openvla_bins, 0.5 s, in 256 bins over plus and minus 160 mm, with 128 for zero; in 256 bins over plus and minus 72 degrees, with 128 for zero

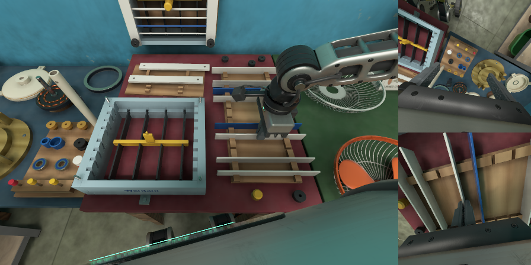R 167 4 480, 0 54 84, 1 -84 54, 3. L -410 -31 215, 0 54 84, -97 19 -12, 110. Base. Head -13 57. Camera 441, 0 -54 -84

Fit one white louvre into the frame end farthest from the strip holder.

125 110 100 127 128 128 1 128 128 128 128 128 128 255 128 128 128 128 128
